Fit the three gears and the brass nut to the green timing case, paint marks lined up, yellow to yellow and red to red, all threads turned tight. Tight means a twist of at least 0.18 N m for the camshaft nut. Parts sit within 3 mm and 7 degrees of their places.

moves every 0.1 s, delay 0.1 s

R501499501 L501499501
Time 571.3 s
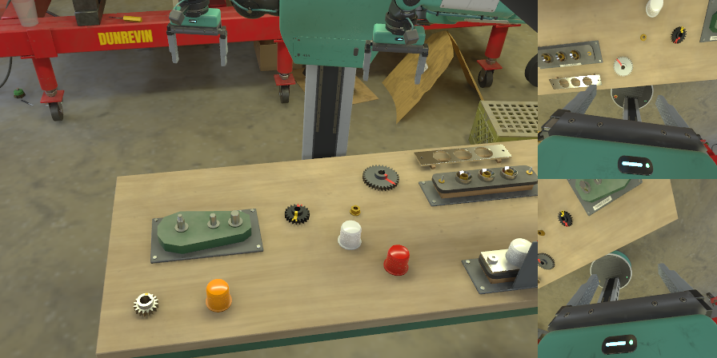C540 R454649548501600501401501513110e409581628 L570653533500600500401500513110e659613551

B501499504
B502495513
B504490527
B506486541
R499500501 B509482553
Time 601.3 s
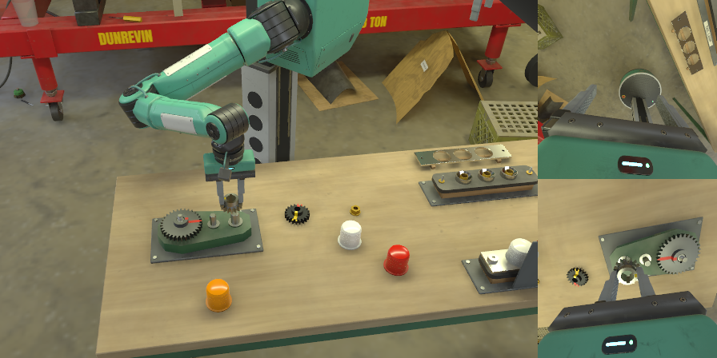C540 R475706485499600499401499483034e414679549 L653653632500600500441500419110e665620721

R501508503
R500503501500500500500
R500500501
R500500501
hold
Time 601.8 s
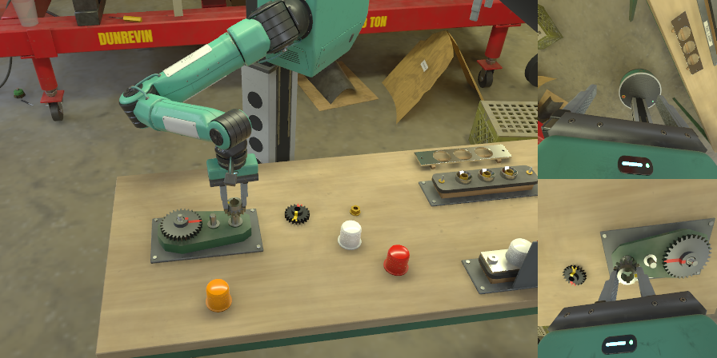C540 R476710486500600499402500479034e413680550 L653653632500600500441500419110e665620721

hold
hold
R499502502
R499506503500501500500
R499509503
R499509502
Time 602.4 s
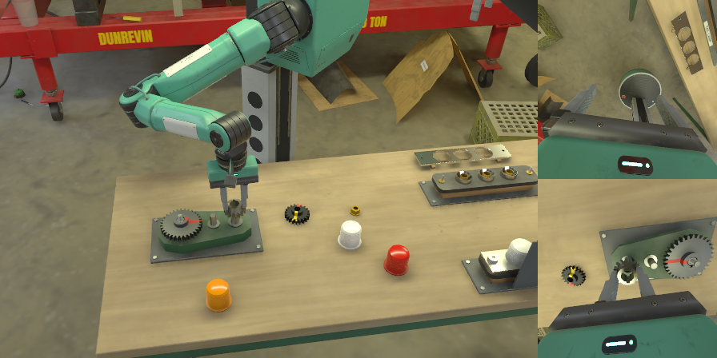C540 R476712486500600500402500480034e413681551 L653653632500600500441500419110e665620721

R499509501
R500511501
R500512501
R500511501
R499507501
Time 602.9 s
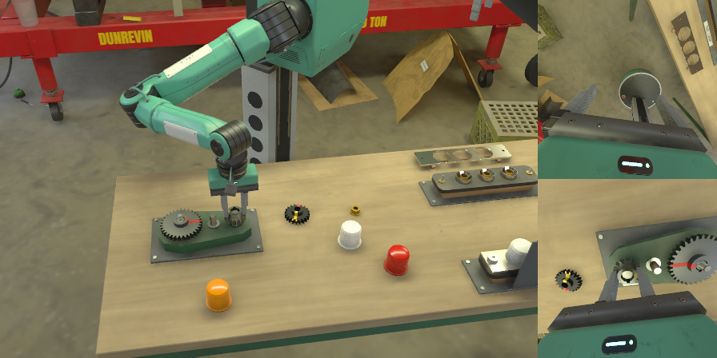C540 R476718486500600500402500480034e413682553 L653653632500600500441500419110e665620721

hold
R500501502
hold
hold
R499501501500500500515
hold
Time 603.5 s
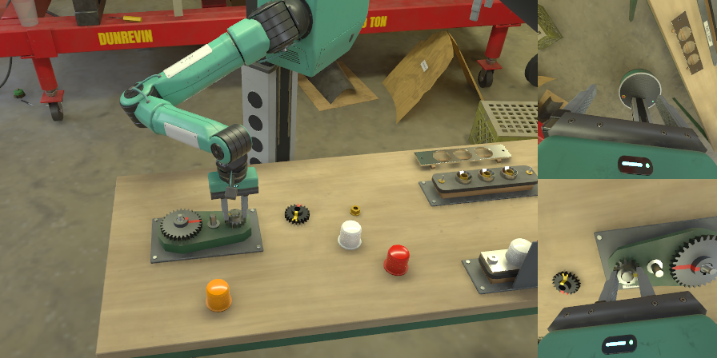C540 R476720486500600499402500480033e413682553 L653653632500600500441500419110e665620721

hold
hold
R500497501
R500488502
R501477502500502500500
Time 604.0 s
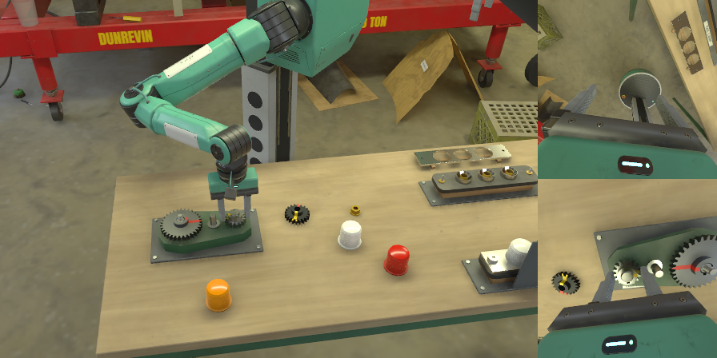C540 R475720486500600500402500480048e413682553 L653653632500600500441500419110e665620721

R507469504500511500500
R514467506500522500500
R520477508500531500500
R523490509500536499500
R524497510500538499500e508501486
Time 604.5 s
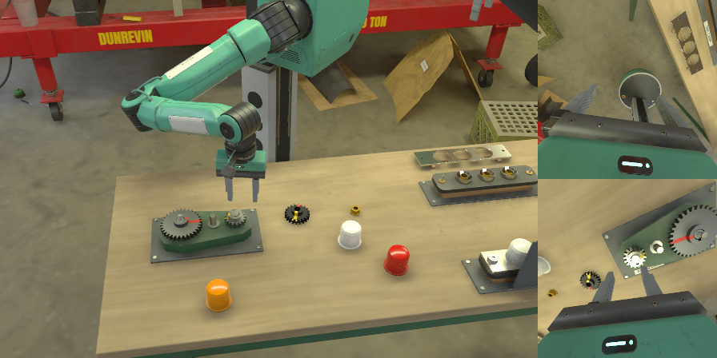C540 R482707489500600500401500514048e415681548 L653653632500600500441500419110e665620721

R524498510500538500500e504491485
R524499510500539500500e503489485
R524499511500539499500
R524499510500539499500
R524499510500539499500
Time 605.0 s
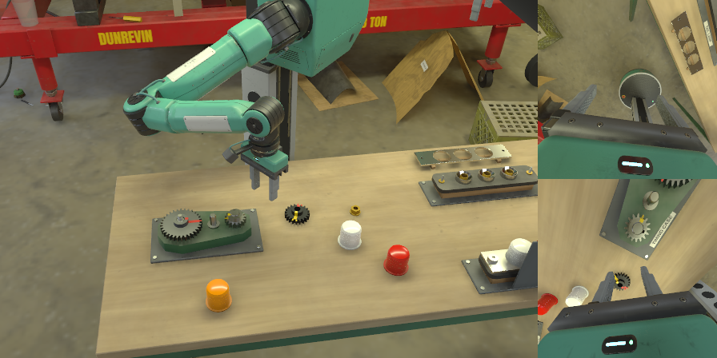C540 R495707494500600500433500574048e418679540 L653653632500600500441500419110e665620721

R524499510500539499500
R524499510500539499500e507481480
R524499510500538500500e504476479
R523501510500537500500e507482480
R521506509500534499500e509491484
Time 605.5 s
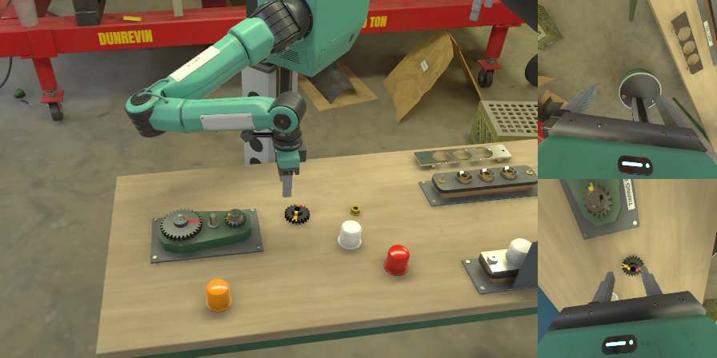C540 R507707498499600500496500600048e422674531 L653653632500600500441500419110e665620721

R518513508500529499500
R512521506500520499500
R507524504500512500500
R502522502500506500500
R500516501e501504501
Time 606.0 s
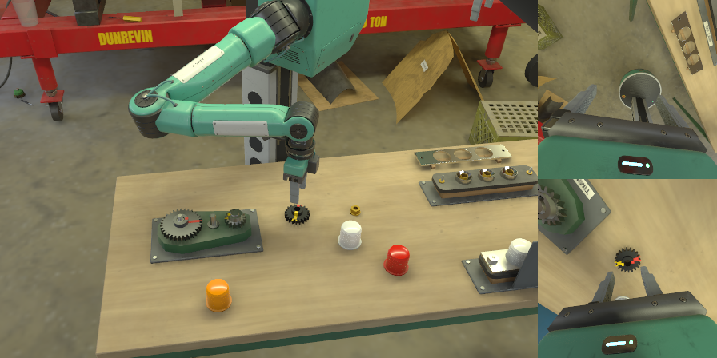C540 R515717501499600500534500594048e426671526 L653653632500600500441500419110e665620721

R500510501e500506502
R500506501
hold
R499501501
hold
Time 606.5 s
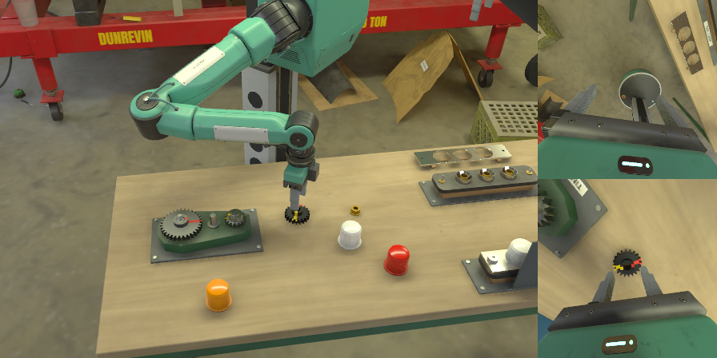C540 R515721501500600500535500594048e426672526 L653653632500600500441500419110e665620721

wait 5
R499499501
hold
hold
hold
R499509501
R498518501
R498520501
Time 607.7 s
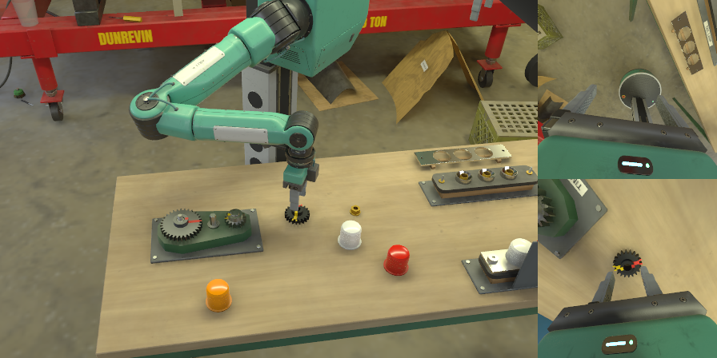C540 R514723501500600500535500594048e425672527 L653653632500600500441500419110e665620721

R499516501
R500510502
R500504501
hold
hold
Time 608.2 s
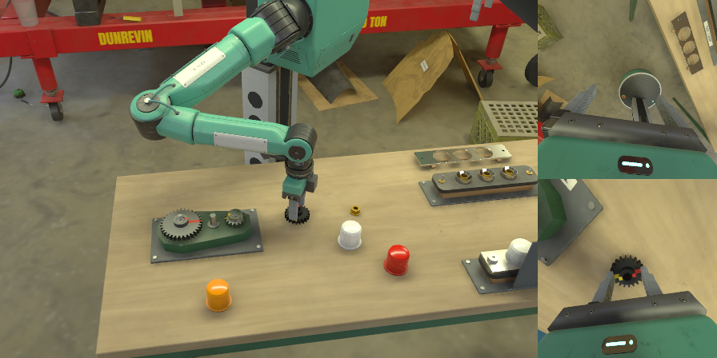C540 R514730501500600500535500594048e425673527 L653653632500600500441500419110e665620721

hold
R499499501500500500460
R499499501500500500460
R500499501500500500460
R500499501500500500490
R500494501500500500490
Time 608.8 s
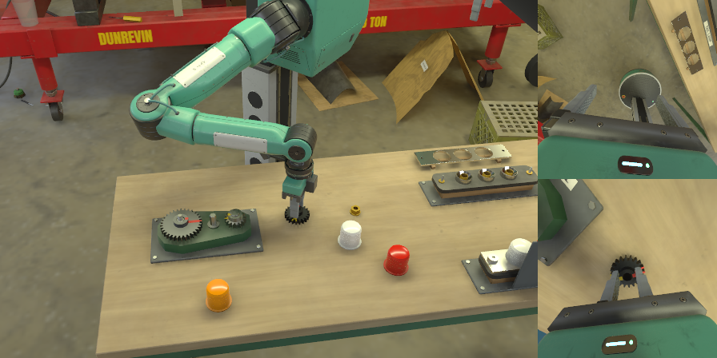C540 R514730501500600500535500594029e425673527 L653653632500600500441500419110e665620721

R499483501499500500490
R499468501
R499454502500499500500
R493448499500493500500
R484448496500482500500
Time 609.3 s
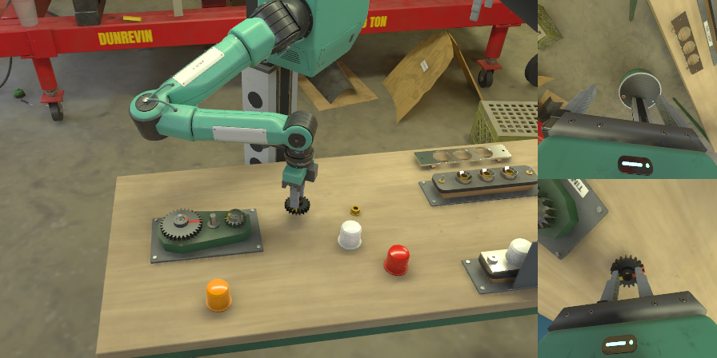C540 R514719501500600500535500594029e425673527 L653653632500600500441500419110e665620721

R474461493500472500500e493505511
R468479491500465500500e489507518
R464494490500462501500
R463498489500461501500
R464499489500461501500
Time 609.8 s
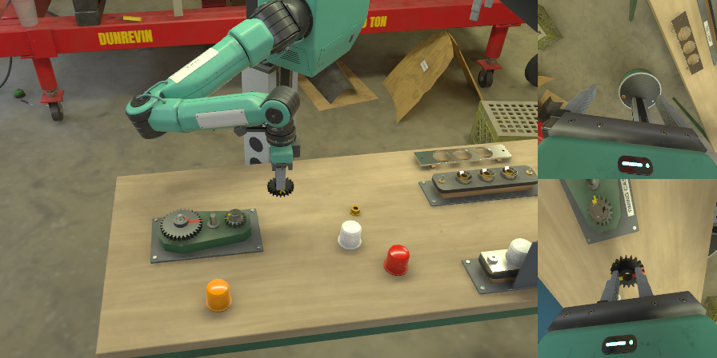C540 R501703497500600499485501599029e421677535 L653653632500600500441500419110e665620721

R465499489500461501500
R464499489500461501500
R464498490500461500500
R464498490500461500500e489496519
R466498490500462500500
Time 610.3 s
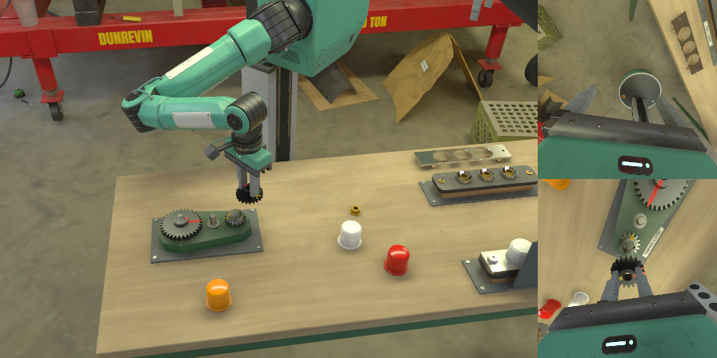C540 R482704490500600500425500566029e415680547 L653653632500600500441500419110e665620721

R468499491499465501500
R471500492499468501500
R475502493500473501500
R480505495500477500500
R485509497500483500500
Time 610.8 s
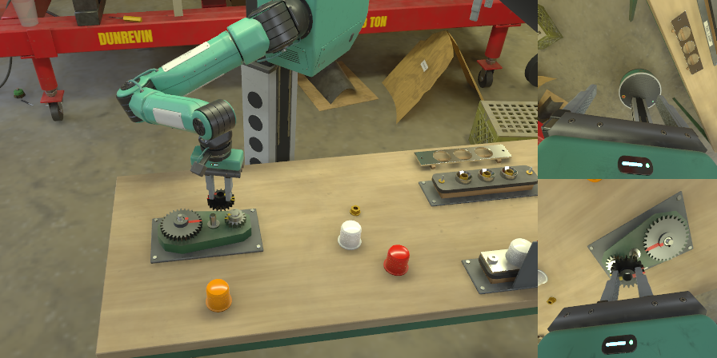C540 R466704485500600500401500512029e411678554 L653653632500600500441500419110e665620721

R491511499500490500500
R496510500
R499506501499499500500
R500502501
R500500501
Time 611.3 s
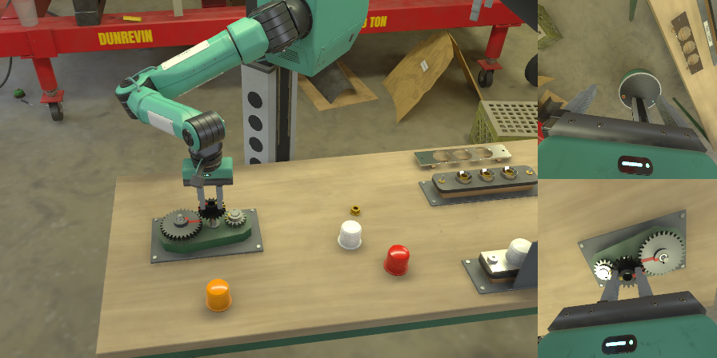C540 R462710484500600500400500495029e410678557 L653653632500600500441500419110e665620721

R500499501500500500500
hold
R500498502
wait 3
R500502501500499500500
R500506502500498500500
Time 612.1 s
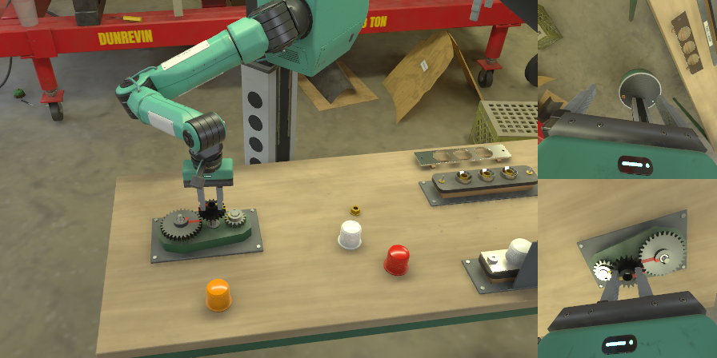C540 R462711484500600499400500495029e410678557 L653653632500600500441500419110e665620721

R500508502500498500500
R500508502
R500509501
R500510501
R500511501
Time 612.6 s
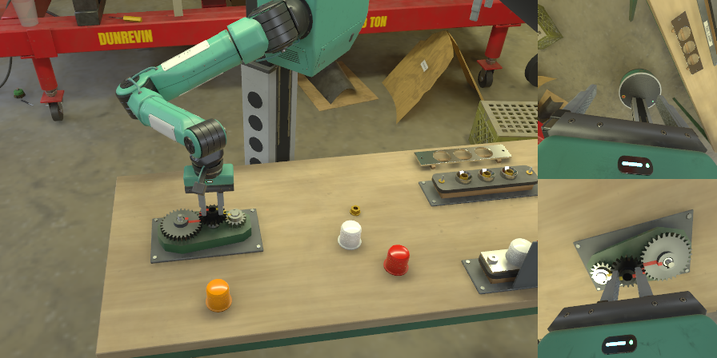C540 R462716484500600500400500493029e410679559 L653653632500600500441500419110e665620721

R500511501
R500507502
R500502502
hold
hold
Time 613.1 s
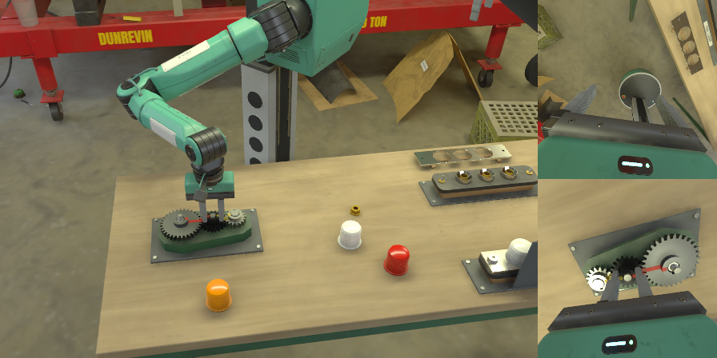C540 R462720484500600499400500493029e410680559 L653653632500600500441500419110e665620721

R500501502500500500515
hold
R499500501
hold
R500493501
R501483502
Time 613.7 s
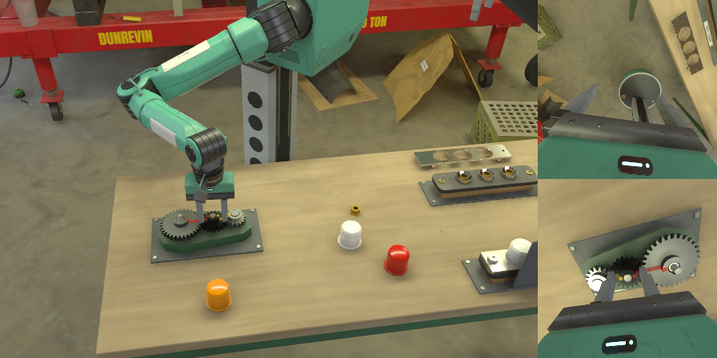C540 R462721484500600499400500493044e410680560 L653653632500600500441500419110e665620721

R508474503
R521468506
R537471508
R550483511500501500500
R558492513
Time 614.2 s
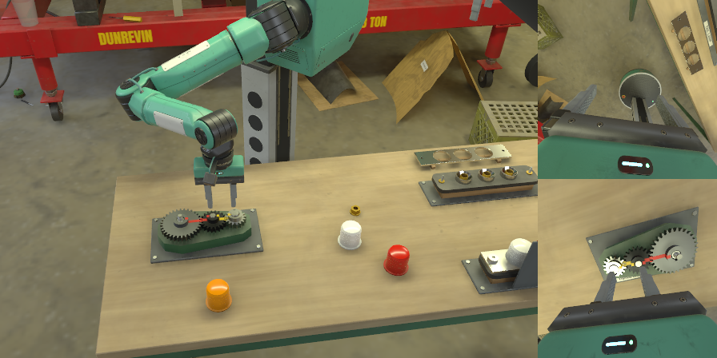C540 R471709486500600499400500493044e411677553 L653653632500600500441500419110e665620721

R561497514
R560499514
R561499514500501499500
R561499515
R561499515
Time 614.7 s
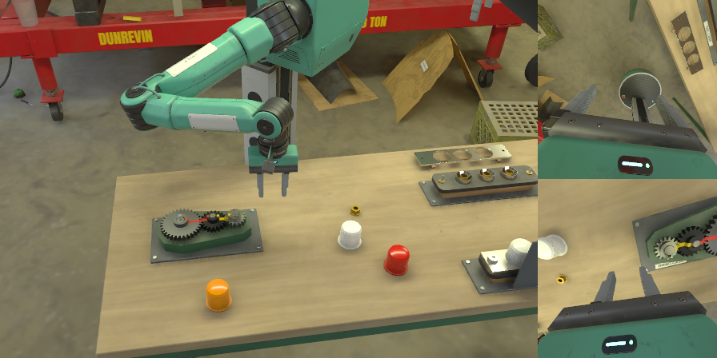C540 R502707492500600499400500494044e420670533 L653653632500600500441500419110e665620721

R561499514
R561499513500501499500
R560500513
R559502513
R553508513
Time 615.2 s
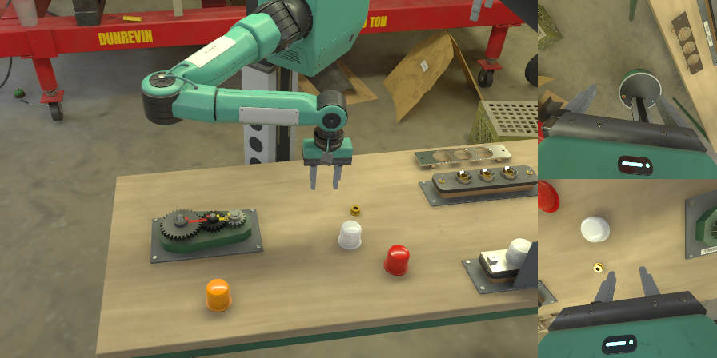C540 R533707499499600499400499495044e441646507 L653653632500600500441500419110e665620721

R544516511e560450476
R531523507501501499500e551464484
R518525504e539476490
R508524502e527486494
R502519500e518490497
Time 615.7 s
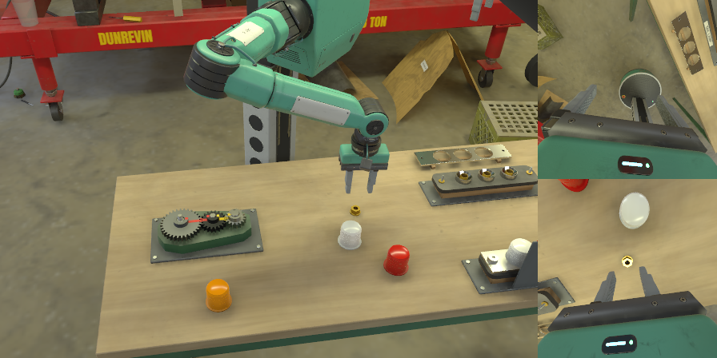C540 R553716504499600500400499496044e468624496 L653653632500600500441500419110e665620721

R500513500e513494498
R499507500e510494499
R499504501e508495499
hold
R499501501
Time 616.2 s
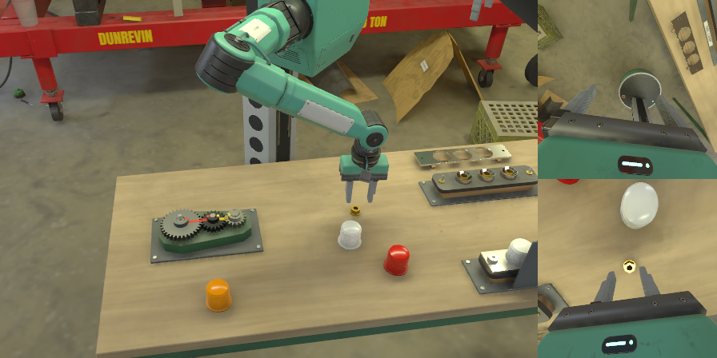C540 R554723504500600500400500496044e474620495 L653653632500600500441500419110e665620721

R499500500
hold
hold
hold
R497509503500505500500
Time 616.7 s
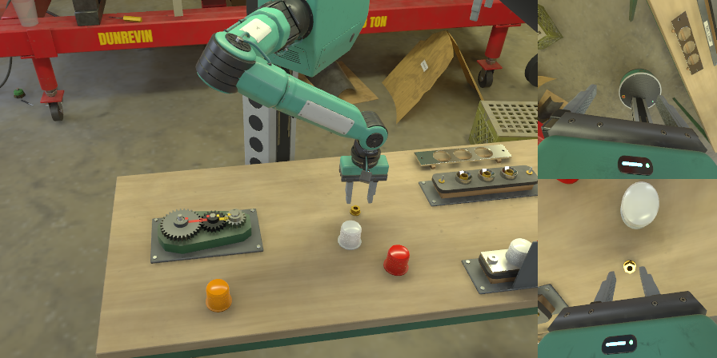C540 R554724504500600500400500496044e474620495 L653653632500600500441500419110e665620721

R496519504500509500500e514498497
R496522503500508500500e520494497
R499517501e517496497
R499511501e512500498
R499505501e506501499
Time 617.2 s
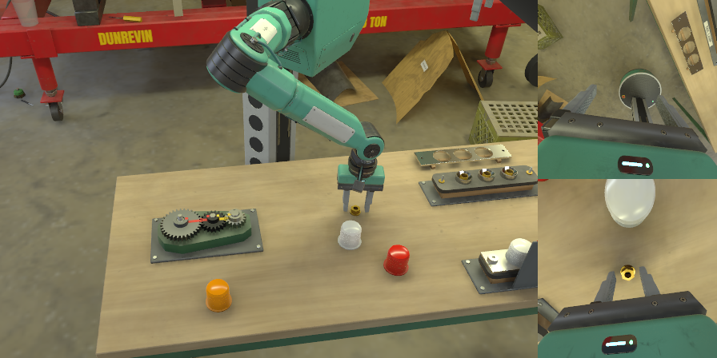C540 R553732505500600500400500506044e480619494 L653653632500600500441500419110e665620721

hold
hold
hold
hold
R499500501500500500460
R499500501500500500460
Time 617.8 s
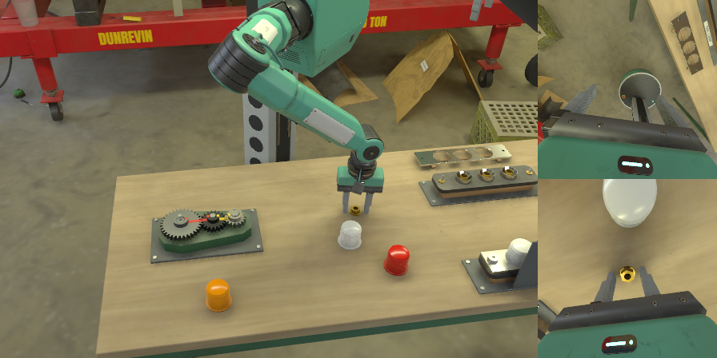C540 R553733505500600500400500506043e481619494 L653653632500600500441500419110e665620721

R499499501500500500466
hold
R500493501
R500482501
R498467501
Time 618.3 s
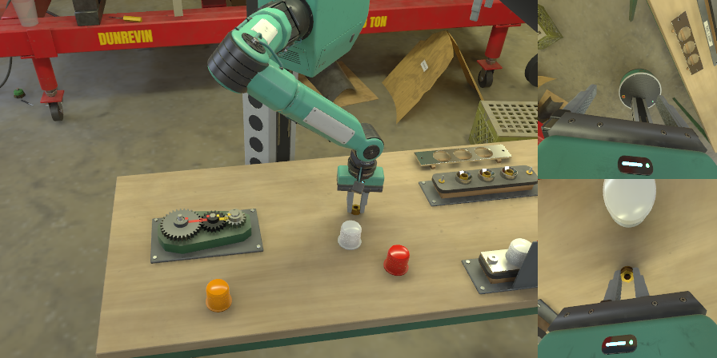C540 R553732505500600500400500506021e481619494 L653653632500600500441500419110e665620721

R496454500
R487449498
R473455495499499501500e446513515
R464465494500498501500e439535516
R465481494500497501500
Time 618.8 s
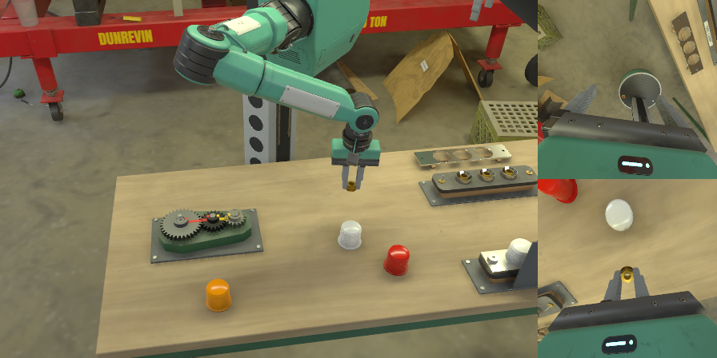C540 R546709503500600500400500505021e462618499 L653653633500600500441500419110e665620721

R470493495500497501500
R473499496500498501500
R474500496500498501500e475586520
R469500495500498500500e479569526
R456500492499497501500e475559536
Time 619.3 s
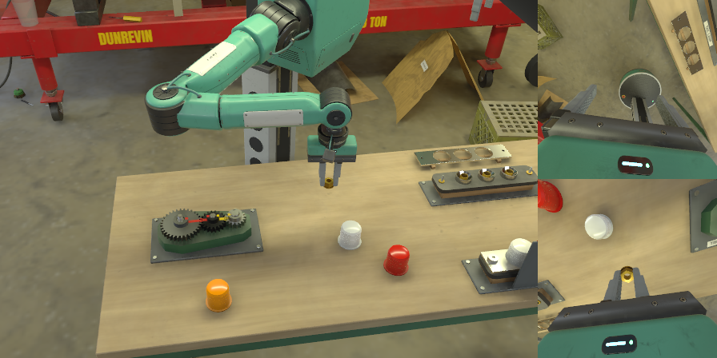C540 R531706500501600500400501500021e440656509 L653653632500600500441500419110e665620721

R444499490499496501500e473556545
R436500489500496501500e468534548
R434501488500496501500e463505546
R433500487500495502500e464497545
R433499487499495502500e474505544
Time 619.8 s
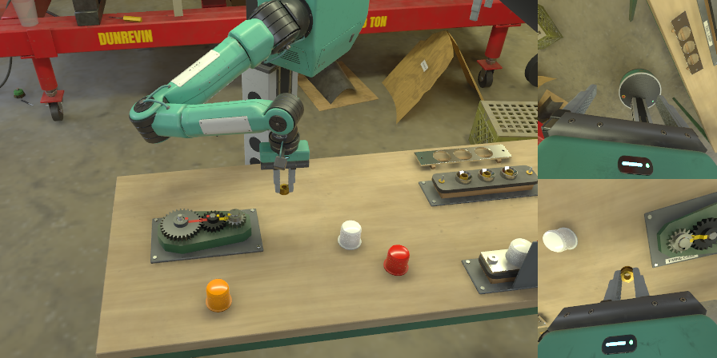C540 R502706494501600500400501492021e424679532 L653653632500600500441500419110e665620721

R434499487499495501500e481511542
R433500487500495501500
R434500487500495501500
R435499488500496501500
R441500489499496502500
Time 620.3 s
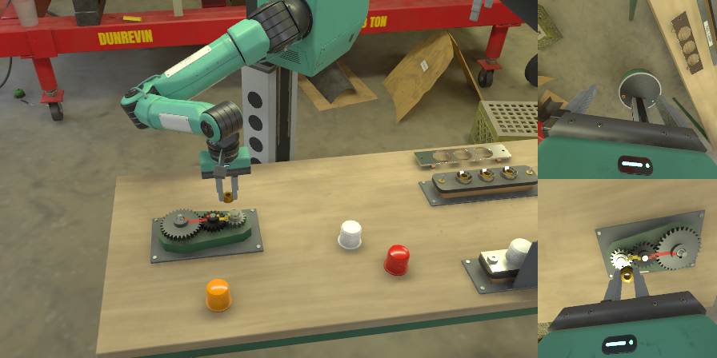C540 R469706487501600500401501483021e414683553 L653653632500600500441500419110e665620721

R447500490499496502500
R456502492500497501500
R464504493500498501500
R474506495
R483506498499499501500
